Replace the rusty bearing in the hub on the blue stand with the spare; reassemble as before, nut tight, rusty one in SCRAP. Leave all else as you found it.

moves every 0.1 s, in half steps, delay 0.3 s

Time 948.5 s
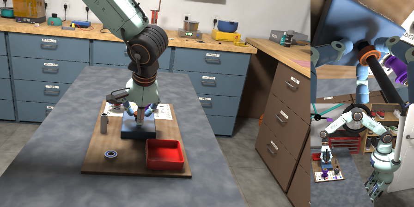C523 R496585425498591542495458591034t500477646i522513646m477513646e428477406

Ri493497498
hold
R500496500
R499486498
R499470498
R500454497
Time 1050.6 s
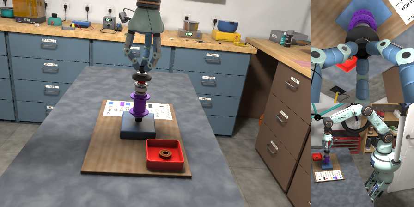C523 R496548428500600500598500520013t500485646i513507646m487508646e414459419

R499500498499612498500
R499500498500612500500
R500500500500612500500
R500500500498612501500i483492491m514491492
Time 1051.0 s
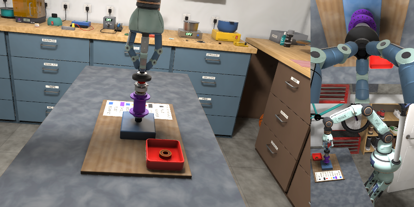C523 R496548428500600500587500451013t500485646i513507646m487507646e414459419

R500500500497612500500
R500500500497612500500
R500500500499612498500
R500500500499610498500
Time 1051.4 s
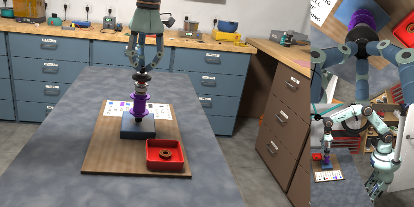C523 R496548428500600500512500401013t500485646i513507646m487507646e414459419

R500500500500610500500
R500500500500606500500t500509496i488493494m512493494
R500500500500570500500t500503499i496498498m504498498
R500500500500518500500t500499500i501500500m499500500
